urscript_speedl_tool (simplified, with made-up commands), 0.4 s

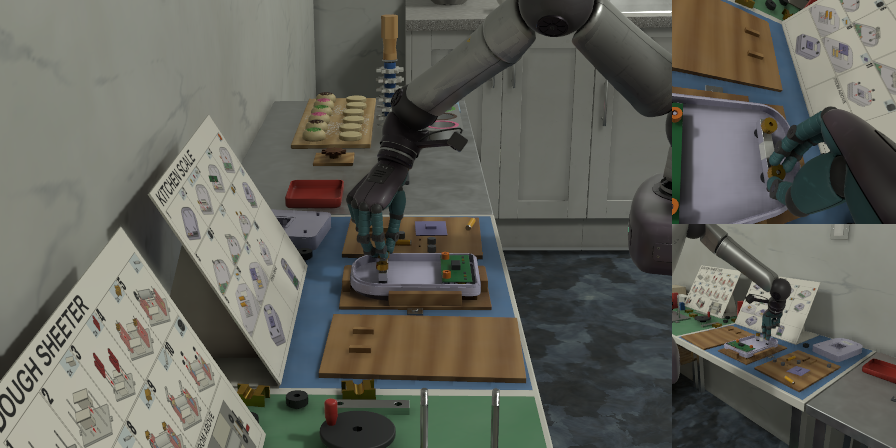R 62 584 1561, 1 100 0, -63 1 -77, 10, tips 16 33 124, 24 57 125, 7 59 125, -11 43 55, -22 42 51. Base. Camera 641, -1 33 94, 100 2 0

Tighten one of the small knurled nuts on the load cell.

speedl(in_tool([0.000, -0.003, 0.002, 0.02, 0.00, 1.94]), a=5)
rq_move(255)
set_thumb([0.000, 0.000, 0.000])
set_index([0.000, 0.000, 0.000])
set_middle([0.000, 0.000, 0.000])
set_ring([0.000, 0.000, 0.000])
set_little([0.000, 0.000, 0.000])
set_base([0.000, 0.000, 0.000])
